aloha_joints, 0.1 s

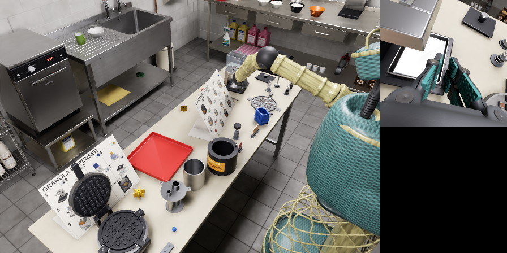R joints 113 -10 -33 87 -30 -23 105, 840 -560 873, 12 -70 -70, -99 -16 -1, 16. Torso joints 642. Base. Camera 103 1178 2077, 44 -62 -66, -82 -57 -1
[1.974, -0.166, -0.568, 1.512, -0.520, -0.396, 1.841, 0.14, 0.642, 0.000, 0.000, 0.000]

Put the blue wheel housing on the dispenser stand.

[1.981, -0.175, -0.567, 1.524, -0.518, -0.396, 1.842, 0.14, 0.642, 0.000, 0.000, 0.000]
